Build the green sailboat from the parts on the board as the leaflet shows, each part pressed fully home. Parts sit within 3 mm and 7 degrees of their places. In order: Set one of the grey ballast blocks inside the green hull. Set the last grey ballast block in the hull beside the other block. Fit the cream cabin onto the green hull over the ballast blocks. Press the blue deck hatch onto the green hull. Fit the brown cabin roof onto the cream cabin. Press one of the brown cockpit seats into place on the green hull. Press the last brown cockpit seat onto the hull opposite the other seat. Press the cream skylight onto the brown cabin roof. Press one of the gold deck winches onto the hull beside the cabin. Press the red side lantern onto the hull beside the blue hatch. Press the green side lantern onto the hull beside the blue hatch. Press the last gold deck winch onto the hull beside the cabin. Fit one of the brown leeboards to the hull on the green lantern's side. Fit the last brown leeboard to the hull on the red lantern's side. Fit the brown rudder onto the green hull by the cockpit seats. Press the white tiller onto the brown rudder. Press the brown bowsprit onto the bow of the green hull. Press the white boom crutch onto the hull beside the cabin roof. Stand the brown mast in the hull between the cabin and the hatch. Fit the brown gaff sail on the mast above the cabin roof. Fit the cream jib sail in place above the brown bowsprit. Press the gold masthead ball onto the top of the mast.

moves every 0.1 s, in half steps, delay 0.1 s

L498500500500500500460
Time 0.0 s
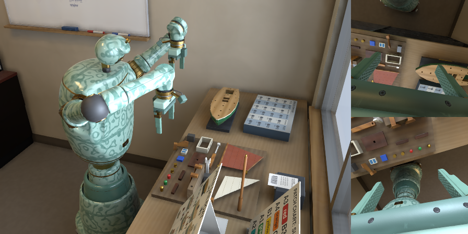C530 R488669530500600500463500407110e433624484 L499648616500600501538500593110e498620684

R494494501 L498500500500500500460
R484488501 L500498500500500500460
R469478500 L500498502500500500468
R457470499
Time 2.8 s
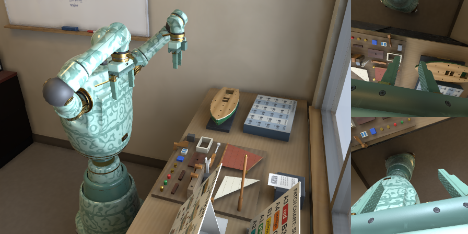C530 R449632530500600500463500407110e407607480 L499640616499600501538500593038e495610685

hold
B501499500
B504495501
B510490503
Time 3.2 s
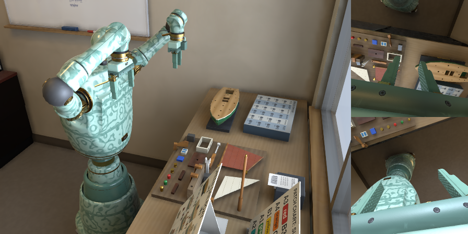C530 R449632530500600500463500407110e407607480 L499640616500600500538500593038e495610684

R498500498502500500500 B515484505
B520480507
B523476508
B526473509
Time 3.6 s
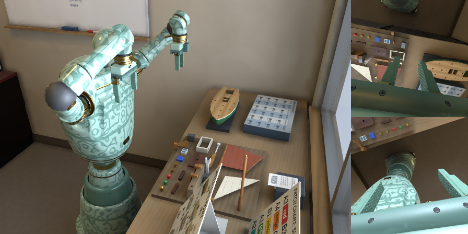C530 R455632520500600500464500407110e414607469 L503640607500600500536500593038e498610676

B527471509
B527472509
R500500498 B525474508
B523476508
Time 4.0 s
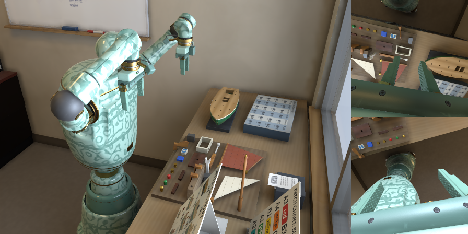C530 R463632507500600501467501406110e423607455 L509640595500600501533499594038e502610663

B520479507
B515484505
B510489503
hold
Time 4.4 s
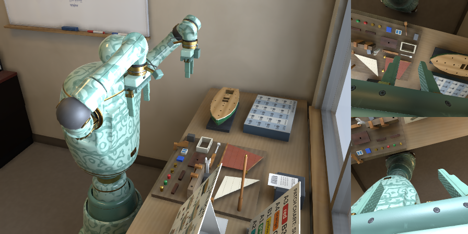C530 R468632499500600501468501405110e428607448 L513640588499600501532499595038e504610657

hold
hold
L502508492
L507520477
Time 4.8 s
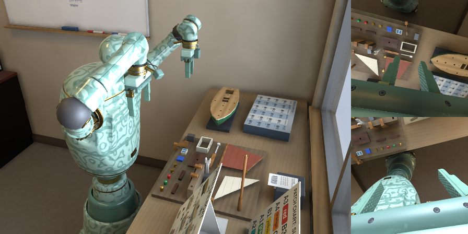C530 R468632499500600500468500405110e429607446 L513640587500600500532500595038e505610655

L509532465500498500500
L513542458500496500500
L515552448500496500500
L519562437500496500500
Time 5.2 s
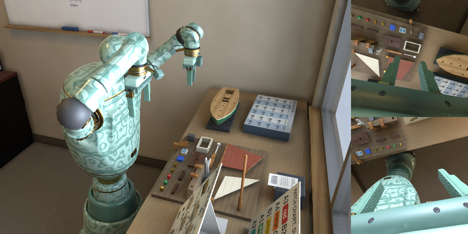C530 R468632499500600500468500405110e429607446 L515649578499600501530499595038e510613648

L521568429498496500500
L523572427498496500500
L523572427498496498500
L521574427498496498500
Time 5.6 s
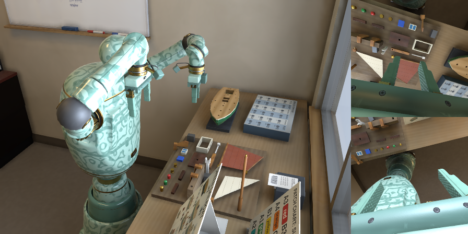C530 R468632499500600500468500405110e429607446 L520664563499600501527500596038e518619636

L523576425498496498500
L523574427498496500500
L523574429498496500500
L523576429498496500500
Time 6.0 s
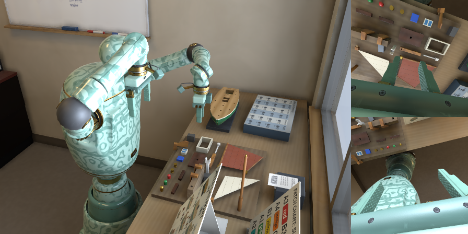C530 R468632499500600500468500405110e429607446 L524679548499600500525500597038e522628621

L523578429498494498500
L522576431
L522576433498496498500
L521576435498496500500
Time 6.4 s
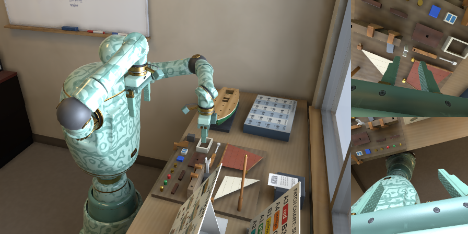C530 R468632499500600500468500405110e429607446 L528696533500600500521500598038e524637607

L518570442
L516562450498498498500
L514552462498498498500
L510544471
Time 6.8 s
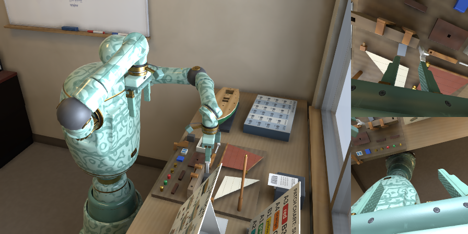C530 R468632499500600500468500405110e429607446 L531709523500600499520501598038e522646595

L508536481
L504526489500498498500
L501514496
hold
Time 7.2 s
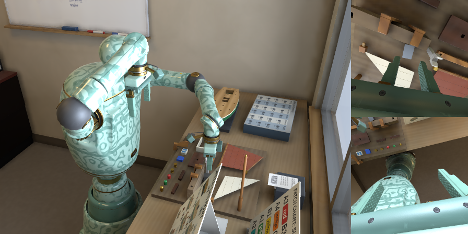C530 R468632499500600500468500405110e429607446 L532715520500600500519500598038e521649592

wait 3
L500498500
hold
L500498500
hold
hold
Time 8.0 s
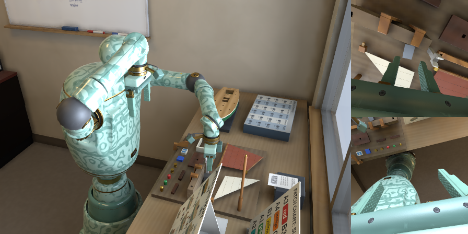C530 R468632499500600500468500405110e429607446 L533715520500600499519500598038e521650592

L496510499
L492524498
L492538498500500502500
L495544497e498536498
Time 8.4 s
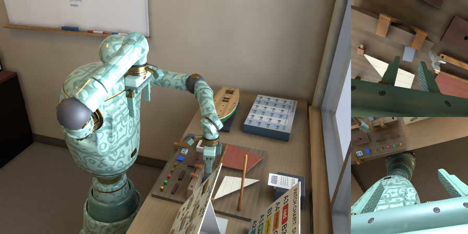C530 R468632499500600500468500405110e429607446 L531720519500600499519501598038e520652591

L496544497
L498538500
L500526502
L500516502
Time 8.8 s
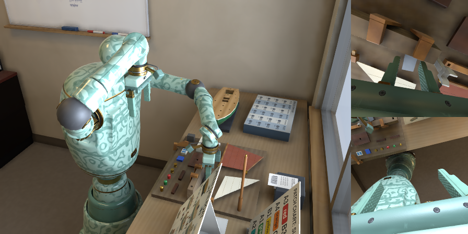C530 R468632499500600500468500405110e429608446 L531727519500600499518501598038e520658591

L498508500
L498502500
hold
L500498502500500500462
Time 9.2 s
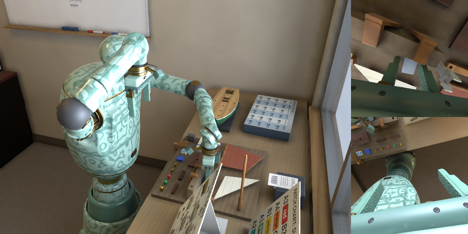C530 R468632499500600500468500405110e429608446 L531729519500600499518501598038e520659590

hold
hold
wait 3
L500488500
L500476500
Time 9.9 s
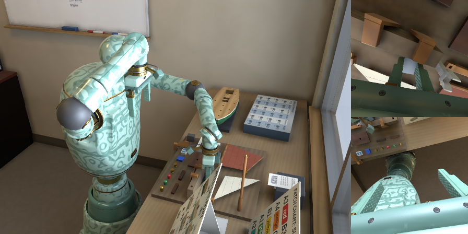C530 R468632499500600500468500405110e429608446 L531729519499600499518501598023e520659591

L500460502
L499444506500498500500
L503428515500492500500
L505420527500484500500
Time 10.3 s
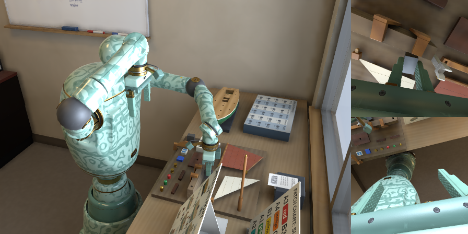C530 R468632499500600500468500405110e429608446 L531719520500600499517501598023e521652593

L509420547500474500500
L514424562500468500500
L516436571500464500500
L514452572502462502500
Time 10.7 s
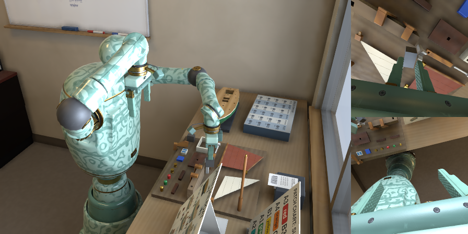C530 R468632499500600500468501405110e429608446 L534704530500600499499501600001e524642605

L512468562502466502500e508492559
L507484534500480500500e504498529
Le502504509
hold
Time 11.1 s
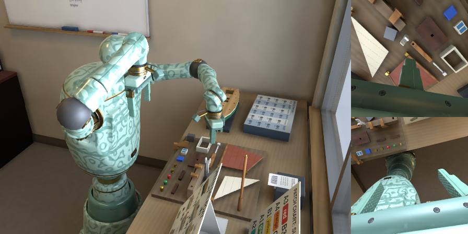C530 R468632499500600500468500405110e429607446 L536698540500600499480501598000e525641613

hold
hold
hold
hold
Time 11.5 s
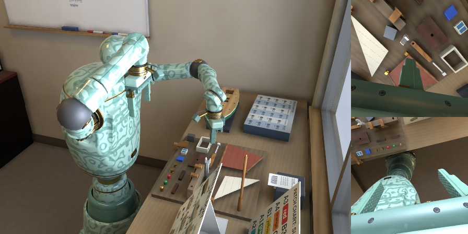C530 R468632499500600500468500405110e429608446 L536698540500600499480501598000e525641613

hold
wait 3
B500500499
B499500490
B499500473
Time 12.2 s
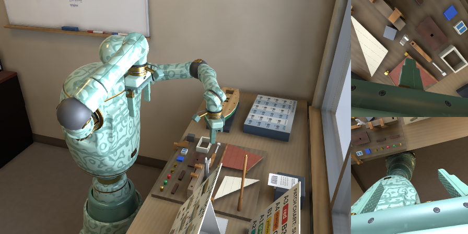C530 R468632499500600500468500405110e428608446 L536698539500600499480501598000e526641612

B498499455
B497499443
B497499439
B497500443
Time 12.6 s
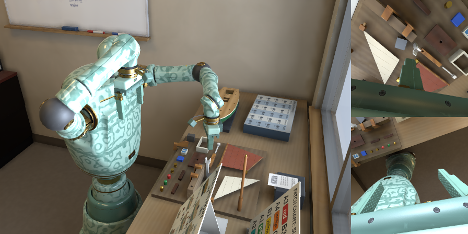C530 R457632491500600500456500410110e408608445 L530698523500600499493501600000e529641594

B498500456
B499500474
hold
hold
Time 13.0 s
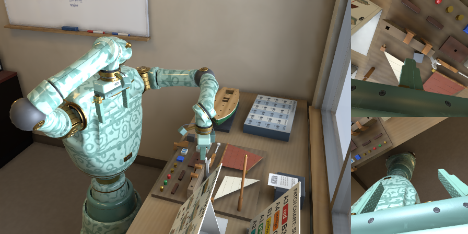C530 R447632487500600500446501416110e397608446 L523698511500600499504501600000e530641584

hold
hold
L498498500
hold
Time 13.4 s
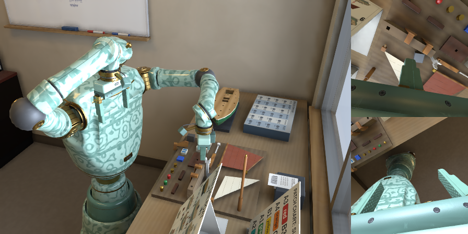C530 R448632487500600500446500416110e397608446 L524698511500600499504501600000e531641584

hold
L500484502500498500540
L501470504500494498540
L503468507501486496540
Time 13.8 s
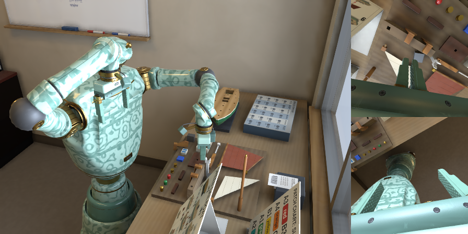C530 R448632487500600500446500416110e397608446 L524695511500600499502501600037e530639585

L504476511499480494500
L507486514500472492500
L509494516502468492500
L509502516502464492500
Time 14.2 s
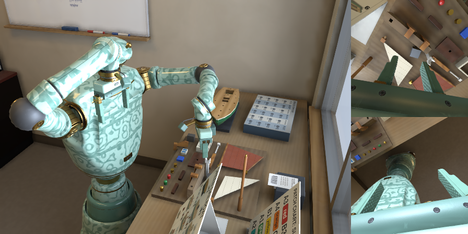C530 R448632487500600500446500416110e397608446 L525692514505600500484501599046e530637587

L509508518502462490500
L509514518504464491500
L509516516506464491500
L510518512506464491500
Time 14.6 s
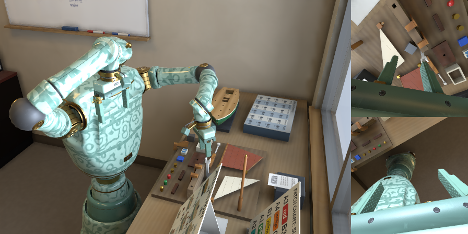C530 R448632487500600500446500416110e397608446 L527694517511599504461500592046e531637587

L510520510506462491500
L510522510506462493500
L509524508506464493500
L507526506506464493500
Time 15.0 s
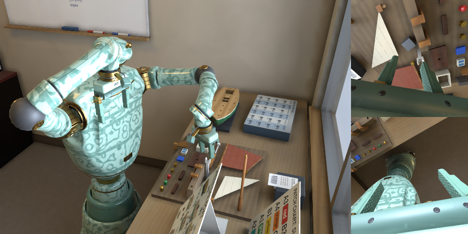C530 R448632487500600500446500416110e397608446 L529699519514598512438500578046e530638585

L507526504507464493500
L508526502507464493500
L508528500507464493500
L507530497507464493500
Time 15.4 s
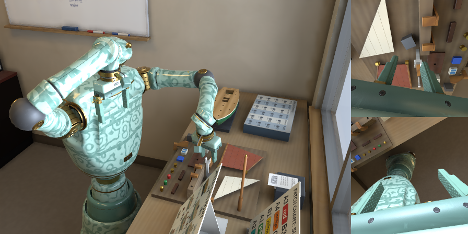C530 R448632487500600500446500416110e397608446 L531705519515596522418500557046e529642580

L507530495509464496500
L507532493509464496500e486530467
L506532491509464496500
L506534491509464498500
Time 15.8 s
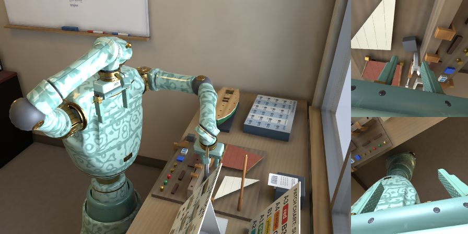C530 R448632487500600500446500416110e397608446 L533712518510594532406499533046e526648572

L506534489509464498500
L506534489509466498500
L504530491507472497500
L504528493504476499500
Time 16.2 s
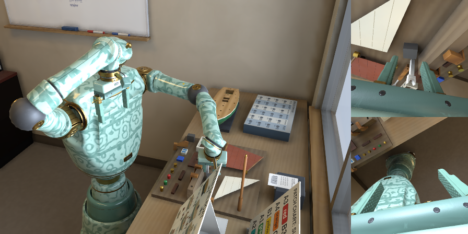C530 R448632487500600500446500416110e397608446 L534719515503592539400499509046e521654564

L503526495504480499500
L503522496504486499500
L500518498502492500500
L500510500500496500500
